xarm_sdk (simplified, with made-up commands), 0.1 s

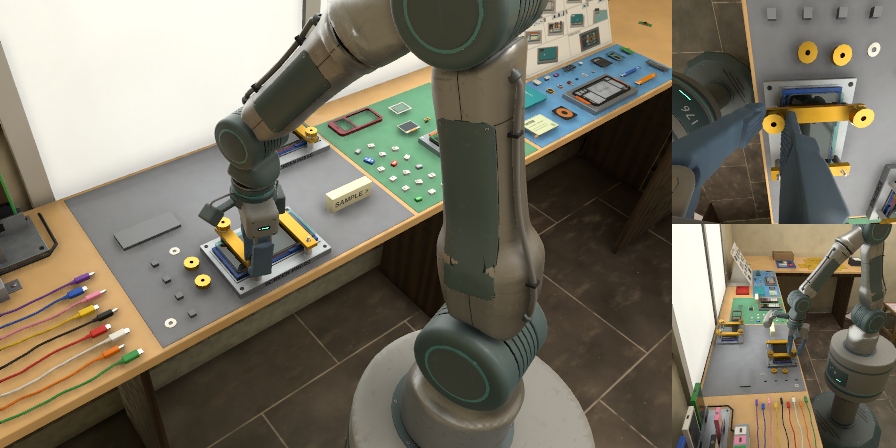R 412 -75 58, 4 -4 -100, 74 -67 6, 24. Base. Camera 22 474 760, 30 -67 -68, -88 -47 6
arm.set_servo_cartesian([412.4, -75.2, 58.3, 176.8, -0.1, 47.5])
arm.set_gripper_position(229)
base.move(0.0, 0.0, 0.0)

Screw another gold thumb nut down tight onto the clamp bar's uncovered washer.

arm.set_servo_cartesian([408.7, -78.8, 59.2, 176.3, 0.0, 21.5])
arm.set_gripper_position(146)
